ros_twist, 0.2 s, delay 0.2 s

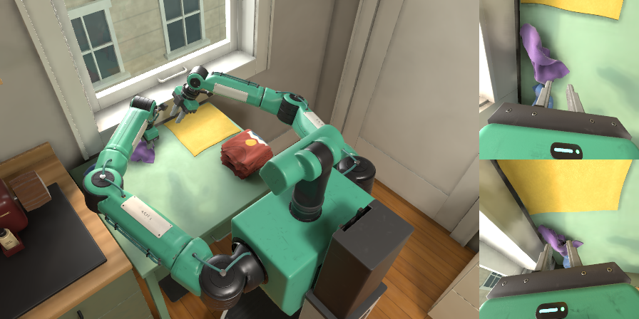R 807 -81 893, 26 42 -87, -96 5 -27, 30. L 767 80 880, 24 0 -97, -97 0 -24, 30. Base. Camera -249 470 1912, 51 -44 -74, -64 -77 1

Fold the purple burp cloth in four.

right_twist: {linear: {x: -0.014, y: -0.011, z: 0.005}, angular: {x: 0.02, y: 0.02, z: 0.00}}
right_gripper: {position: 0.030}
left_twist: {linear: {x: 0.004, y: -0.002, z: -0.025}, angular: {x: 0.00, y: 0.09, z: 0.00}}
left_gripper: {position: 0.030}
cmd_vel: {linear: {x: 0.000, y: 0.000}, angular: {z: 0.00}}
